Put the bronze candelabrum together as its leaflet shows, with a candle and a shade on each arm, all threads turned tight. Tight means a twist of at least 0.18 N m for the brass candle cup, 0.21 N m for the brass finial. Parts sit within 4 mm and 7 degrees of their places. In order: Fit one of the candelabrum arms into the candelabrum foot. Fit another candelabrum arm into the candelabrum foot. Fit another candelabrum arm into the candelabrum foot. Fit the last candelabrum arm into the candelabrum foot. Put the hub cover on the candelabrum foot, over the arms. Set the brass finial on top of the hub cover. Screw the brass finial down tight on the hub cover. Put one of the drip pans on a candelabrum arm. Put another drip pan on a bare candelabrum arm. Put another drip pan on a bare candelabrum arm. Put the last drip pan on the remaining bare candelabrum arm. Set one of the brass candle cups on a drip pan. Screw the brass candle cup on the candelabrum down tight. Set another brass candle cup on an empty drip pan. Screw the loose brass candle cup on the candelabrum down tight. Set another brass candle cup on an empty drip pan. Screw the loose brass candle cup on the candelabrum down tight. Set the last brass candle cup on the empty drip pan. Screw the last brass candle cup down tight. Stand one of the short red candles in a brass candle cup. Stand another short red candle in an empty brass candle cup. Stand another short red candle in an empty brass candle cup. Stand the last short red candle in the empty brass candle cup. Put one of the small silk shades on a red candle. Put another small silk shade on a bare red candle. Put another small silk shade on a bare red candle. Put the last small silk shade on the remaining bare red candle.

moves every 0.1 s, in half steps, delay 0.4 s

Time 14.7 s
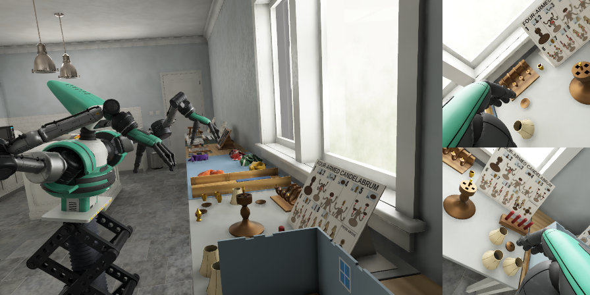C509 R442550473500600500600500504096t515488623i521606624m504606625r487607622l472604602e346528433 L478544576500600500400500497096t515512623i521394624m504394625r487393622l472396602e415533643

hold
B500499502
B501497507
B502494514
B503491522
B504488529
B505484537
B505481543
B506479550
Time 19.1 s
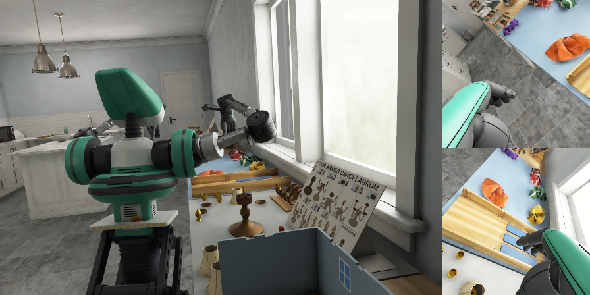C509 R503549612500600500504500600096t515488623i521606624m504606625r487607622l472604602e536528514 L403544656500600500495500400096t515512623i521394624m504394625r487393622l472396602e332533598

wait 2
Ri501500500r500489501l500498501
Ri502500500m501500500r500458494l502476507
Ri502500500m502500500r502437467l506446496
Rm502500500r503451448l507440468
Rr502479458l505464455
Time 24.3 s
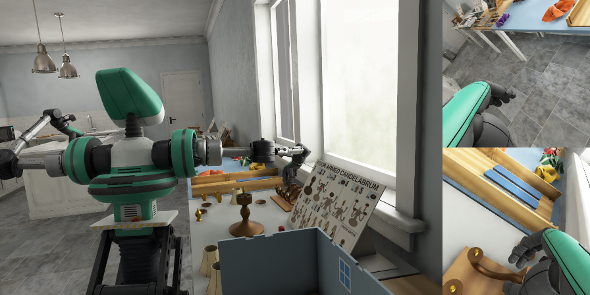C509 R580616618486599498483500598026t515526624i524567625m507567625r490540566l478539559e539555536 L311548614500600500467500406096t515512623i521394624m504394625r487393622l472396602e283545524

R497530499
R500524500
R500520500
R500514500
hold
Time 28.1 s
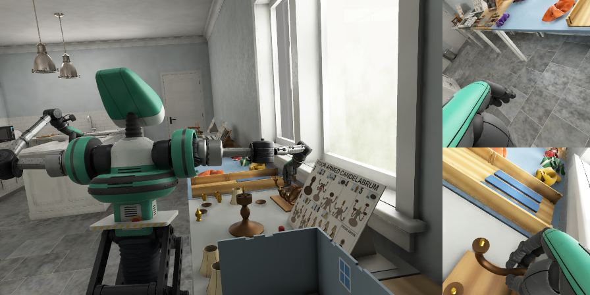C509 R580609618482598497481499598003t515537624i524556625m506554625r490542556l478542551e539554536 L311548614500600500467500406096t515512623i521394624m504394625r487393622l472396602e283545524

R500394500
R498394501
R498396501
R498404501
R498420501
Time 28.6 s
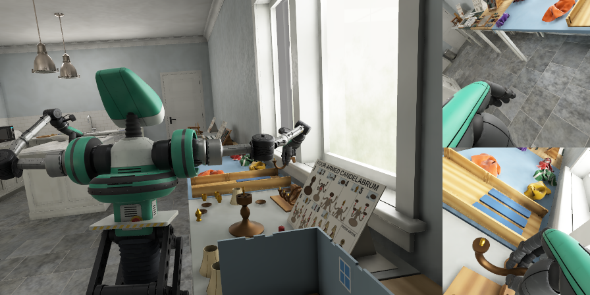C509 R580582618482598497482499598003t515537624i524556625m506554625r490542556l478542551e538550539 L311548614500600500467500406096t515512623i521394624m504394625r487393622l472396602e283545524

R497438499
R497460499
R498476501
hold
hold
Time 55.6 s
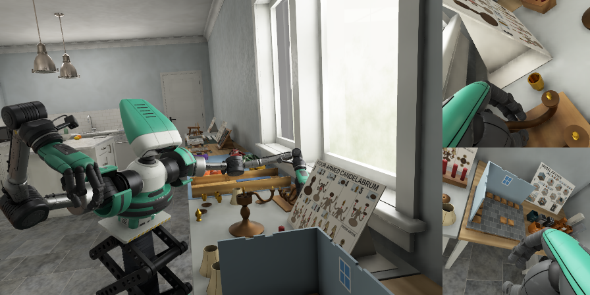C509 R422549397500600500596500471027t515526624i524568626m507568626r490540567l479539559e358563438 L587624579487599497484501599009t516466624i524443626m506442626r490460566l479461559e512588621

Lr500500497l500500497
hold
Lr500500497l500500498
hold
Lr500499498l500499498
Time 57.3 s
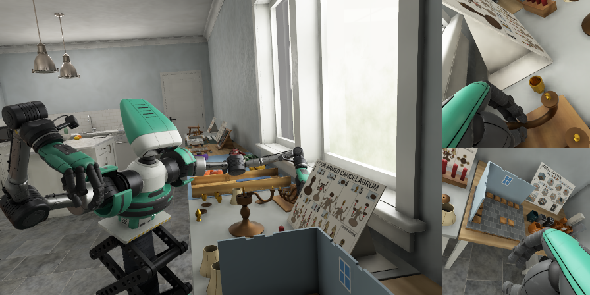C509 R422549397500600500596500471027t515526624i524568626m507568626r490540567l479539559e358563438 L587621580482598497483500599002t516463624i523448625m506443626r490457556l478458551e513585617

L500470500t498494498
L498470501t498492497i499502499
L498470501t498490496i499503499m499508496
L499464498
L499452498
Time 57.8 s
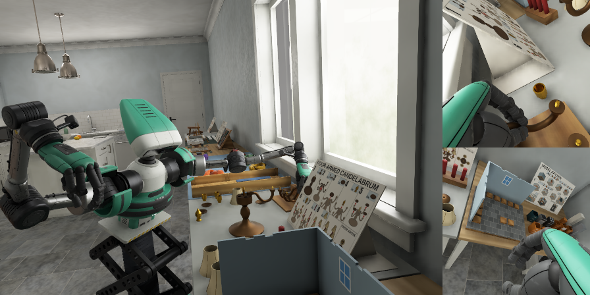C509 R422549397500600500596500471027t515526624i524568626m507568626r490540567l479539559e358563438 L587614580481598496483501599001t517464625i523451625m507444626r490457556l478458551e514581614

L491436494t498490497i500501500
L478424488498500501500e492480517
L456430474
L435444463498500501500
L420460455498500504500
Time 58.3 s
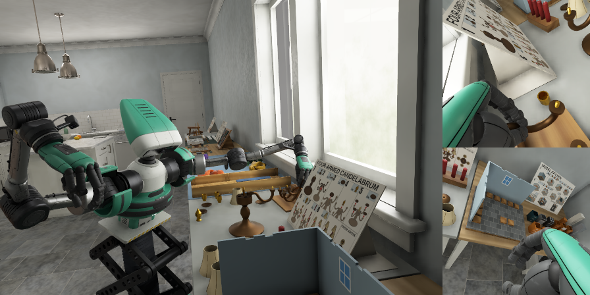C509 R422549397500600500596500471027t515526624i524568626m507568626r490540567l479539559e358563438 L586603579481598496483501599000t516464624i523453624m507444626r490457556l478458551e515575612

L412468450496498505500
L407472446
L406474444497500502500e479510545
L405472443497500502500
L405474443496500505500t497490497i500502499
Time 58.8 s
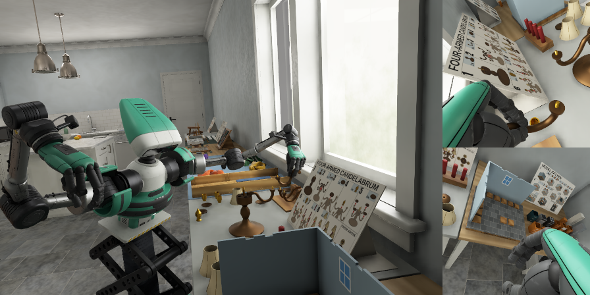C509 R422549397500600500596500471027t515526624i524568626m507568626r490540567l479539559e358562438 L570590569480598495483502599000t516464624i523453625m507444626r490457556l478458551e511580626

L406474444
L406474444
L406472444497498502500
L406472444495498503500
L406472444
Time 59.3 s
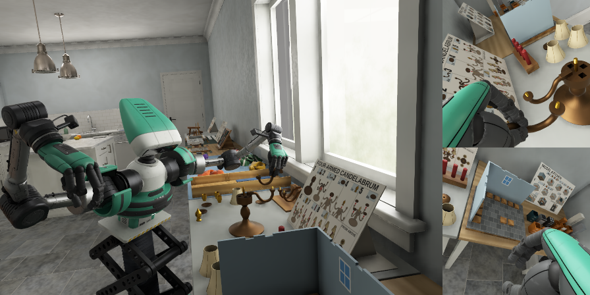C509 R422549397500600500596500471027t515526624i524568626m507568626r490540567l479539559e358562439 L546583555479597493483503598000t516464624i523453624m507444626r490457556l478458551e507582634

L406474444498500504500e510492482
L409476445498500504500
L407478446497500502500
L414498449497498502500
L423526455
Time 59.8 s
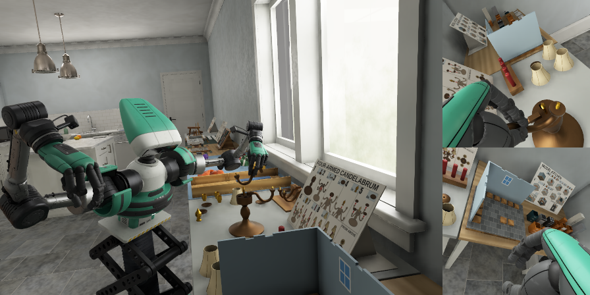C509 R422549397500600500596500471027t515526624i524568626m507568626r490540567l479539559e358562439 L522577540478597491481505598000t516464625i523453624m507444626r490457556l478458551e508581632

L447552470498500504500
L475564488497500502500
L494562499
L501552502498500501500
L501540502e489506524
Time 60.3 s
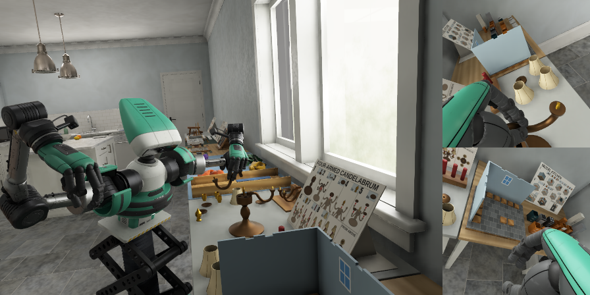C509 R422549397500600500596500471027t515526624i524568626m507568626r490540567l479539559e358562439 L501580527476597489481506598000t516464625i523453624m507444626r490457556l478458551e510583627

L500532500
L501520502
hold
hold
hold
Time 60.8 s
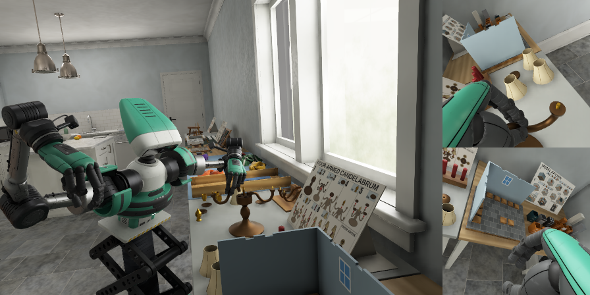C509 R422549397500600500596500471027t515526624i524568626m507568626r490540567l479539559e358562438 L501593527475596488480507598000t516464625i523453624m507444626r490457556l478458551e507586633

hold
L500498500501500504500
L500496500501500509500
L503496501501498509500t496490497
L503496501501498509500
L501498502502500511500
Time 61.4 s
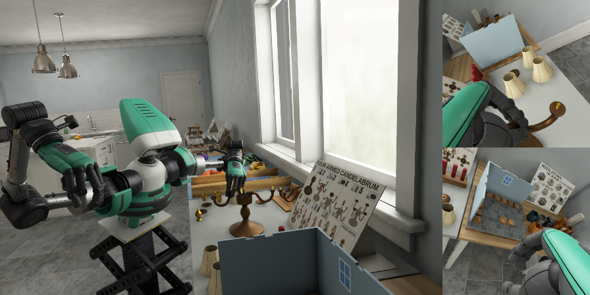C509 R422549397500600500596500471027t515526624i524568626m507568626r490540567l479539559e358562438 L501594527474596488480507598000t516464625i523453624m507444626r490457556l478458551e507587633

L500498500502500511500
L502498499502498511500
L502496499501498509500
L501496502501500509500
L501496502501500509500
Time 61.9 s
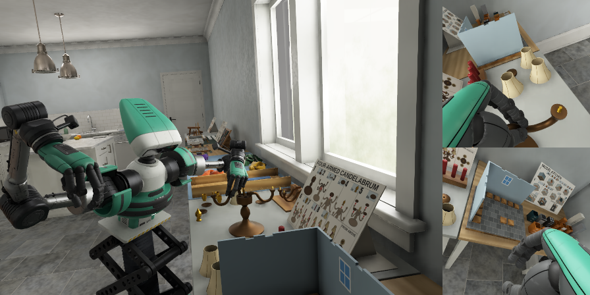C509 R422549397500600500596500471027t515526624i524568626m507568626r490540567l479539559e358562438 L501594527466593489479504598001t515465625i523454624m507444626r490457556l478458551e507587632

L503498501502500511500
L503498501502498511500
L501498502502498511500t498490496
L500498500501500509500
L500500500501500509500
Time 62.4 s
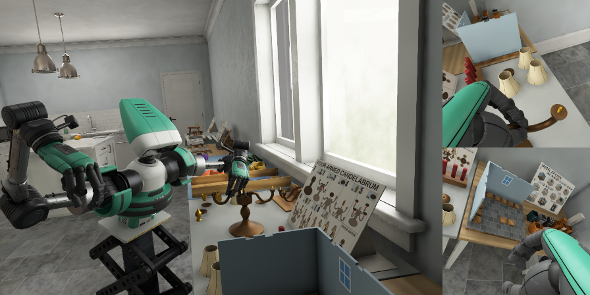C509 R422549397500600500596500471027t515526624i524568626m507568626r490540567l479539559e358562438 L501593527458590490478500598001t515465625i523454624m507444626r490457556l478458551e507588631

hold
L501502502501498504500
hold
L501502502501500502500
hold
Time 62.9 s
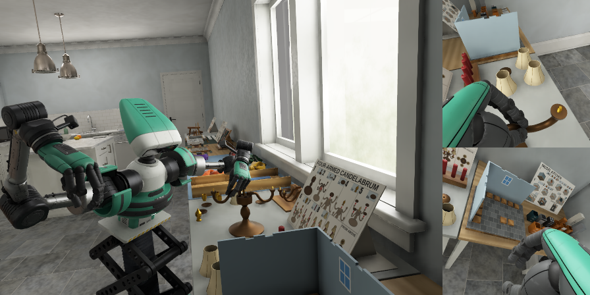C509 R422549397500600500596500471027t515526624i524568626m507568626r490540567l479539559e358562438 L501593527452587491478498597001t515465624i523454624m507444626r490457556l478458551e508589630

hold
hold
L501502502504496502500
L500504500508492504500
L500504500508492504500
L501504502505492504500
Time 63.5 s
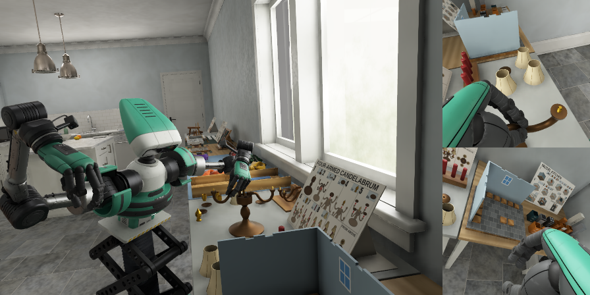C509 R422549397500600500596500471027t515526624i524568626m507568626r490540567l479539559e358562438 L501593527452587492478497598001t515465624i523454624m507444626r490457556l478458550e508589630

hold
L501504504502498503500
Lt499490497m499508496
hold
hold
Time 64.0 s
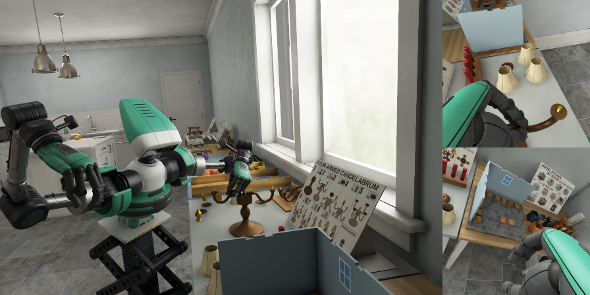C509 R422549397500600500596500471027t515526624i524568626m507568626r490540567l479539559e358562438 L502593527451587494473492596001t515465624i523454624m507444626r490457556l478458550e509588629

L499506506498498504500
L499508506495498503500
L497512507
L497514507
L497516507501498504500
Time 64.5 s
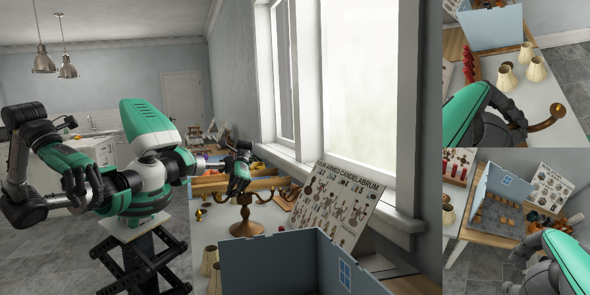C509 R422549397500600500596500471027t515526624i524568626m507568626r490540567l479539559e358562438 L501593527451587494474491596000t515464624i523454624m506444626r490457556l478458550e509588628

L497518507t501489497m500507497
L498520508
L498522508
hold
L497520509
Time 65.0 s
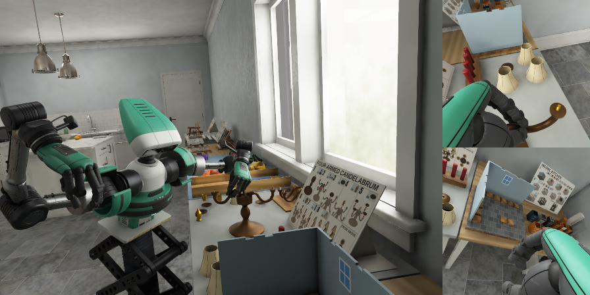C509 R422549397500600500596500471027t515526624i524568626m507568626r490540567l479539559e358562438 L502594527452588494475493597000t515464624i523454624m506444626r490457556l478458550e509588629

hold
hold
hold
hold
hold
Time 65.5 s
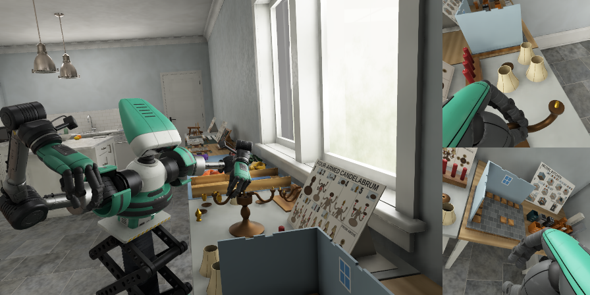C509 R422549397500600500596500471027t515526624i524568626m507568626r490540567l479539559e358562438 L502594527453588494475493597000t516464624i523453624m506444626r490457556l479458549e509588629

hold
hold
hold
hold
L502502506t500489496i499502499m500508496
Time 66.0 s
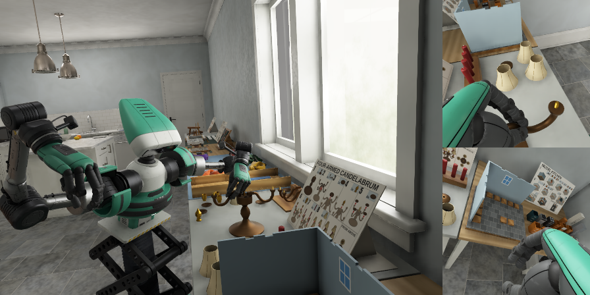C509 R422549397500600500596500471027t515526624i524568626m507568626r490540567l479539559e358562438 L501595527452588494475493596000t516464624i523453624m506444626r490457556l479458550e508589629

L505492504
L504488502
L504486502m500502500
L505484504
L504486502
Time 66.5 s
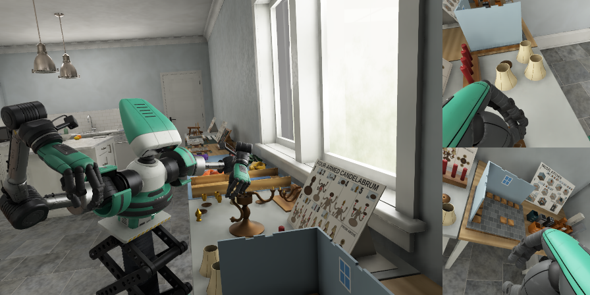C509 R422549397500600500596500471027t515526624i524568626m507568626r490540567l479539559e358562438 L501595527450587494474492596000t515459623i523452625m506450623r490457556l478458551e508589630

Lm499502499
Lt501496499i499502499m499500499r500499499l500499499
Lt500499500i500501500m500499500r500500501l501500501
Lr500501502l501501503
Li500501500m500499501l500501501
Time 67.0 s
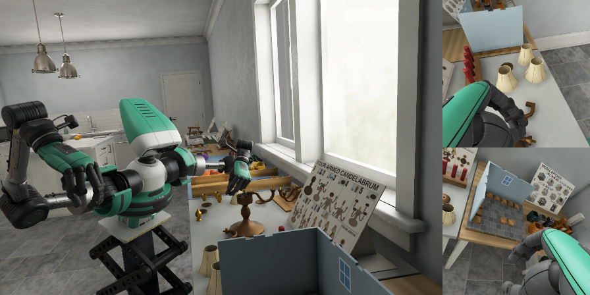C509 R422548397500600500596500471027t515526624i524568626m507568626r490540567l479539559e358562438 L501592528450586493473492596000t515460623i523452625m506451624r490457556l478458551e508588629

Lt500502500i500496500m500495501r500501502l500500501
Lt500508501i501489501m500489501r500500504l501503503
Lt500512501i502484501m500485501r500501505l500501505
Lt500511501i500487501r500501503l500501503
Lt500506500i499492499m500494500r500500502l500500502
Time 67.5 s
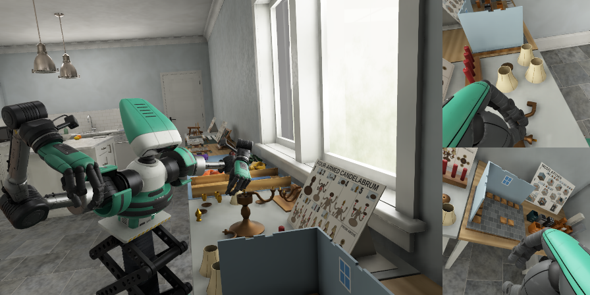C509 R422549397500600500596500471027t515526624i524568626m507568626r490540567l479539559e358562438 L501592528450586493473492596000t515461624i524450625m506448625r490458558l478459552e508588629

Lr500500502l500500502
hold
L500496500i500499500r500500502l501500502
L500482500r500501501
L500470500r500501501
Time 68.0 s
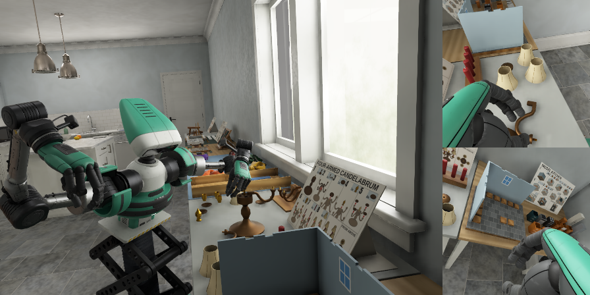C509 R422549397500600500596500471027t515526624i524568626m507568626r490540567l479539559e358562438 L501592528450586493473492596025t515473624i524434625m506433625r490459564l478461557e508588629

L500468500r500501501l500500501
L500476500
hold
hold
hold
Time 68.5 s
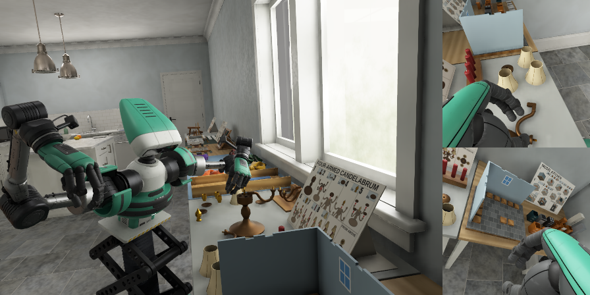C509 R422549397500600500596500471027t515526624i524568626m507568626r490540567l479539559e358562438 L501588528450586493473492596025t515474624i524433625m506433625r490460566l479461559e509587628

R498494501 L498494501
R497482502e506492498 L498482501e496490498
R497468502499500498500e506480498 L497468502499500498500e492482496
R495456503e501464502 L497456502e488470493
R495448503e504454502 L497450502e488466489
R497440502e509446503 L498440501e488458486
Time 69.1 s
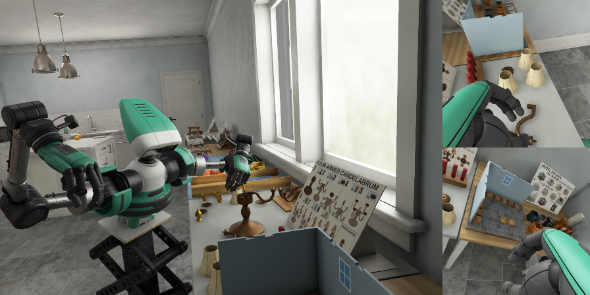C509 R422548397500600500596500471027t515526624i524568626m507568626r490540567l479539559e359562438 L501586528450586493473492596025t515474624i524433625m506433625r490460566l479461560e509586627

R500446500e509448503 L500446500e489458490
R502456499e502456503 L500456500e488460496
R502460499e499458506 L500462500e486460497
R501456502e501454504 L500456500e488458496
R500458500e501456504 L500458500e488460496
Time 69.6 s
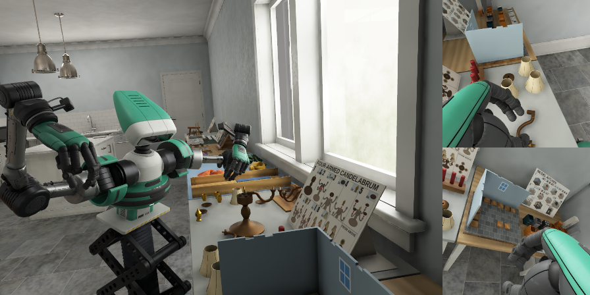C509 R421534398501600500596499471027t515526624i524568626m507568626r490540567l479539559e360550439 L500572528450586492473493596026t515474624i524433625m506433625r490460566l479461560e507576624

R500460500e501458504 L500460500e488462496
R502458499e503456505 L502458499e488460496
R502456499e505456504 L502456499e489458495
R503460501e505460504 L500460500e489462495
R502462499e507462503 L500462500e489464495
